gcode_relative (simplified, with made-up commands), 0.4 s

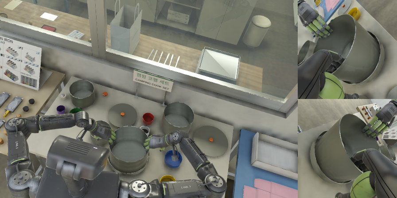R 385 -302 144, 17 1 -99, 1 100 1, 60, tips 14 9 124, 21 84 125, 4 84 125, -12 84 122, -28 86 109. L 411 -23 146, 16 -1 -99, 17 99 2, 60, tips 15 -9 124, 21 -85 125, 4 -84 125, -12 -85 121, -28 -86 109. Base. Camera -286 -181 1441, 62 -4 -78, 5 -99 9

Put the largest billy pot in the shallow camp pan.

T1 G91 G1 X-0.1 Y3.1 Z0.2 A0.0 B0.0 C0.0 S78.8
T1 M100 (thumb) 0.9 -12.0 0.0
T1 M100 (index) -0.5 15.9 1.7
T1 M100 (middle) -0.1 16.8 0.6
T1 M100 (ring) 0.0 14.8 0.1
T1 M100 (little) 2.5 9.0 -2.1
T2 G91 G1 X-0.2 Y-2.7 Z-0.2 A0.0 B0.0 C0.0 S78.9
T2 M100 (thumb) -0.1 12.0 0.0
T2 M100 (index) -1.0 -14.3 1.4
T2 M100 (middle) 0.9 -16.1 -0.2
T2 M100 (ring) -1.3 -15.3 1.0
T2 M100 (little) 2.4 -9.7 -2.4
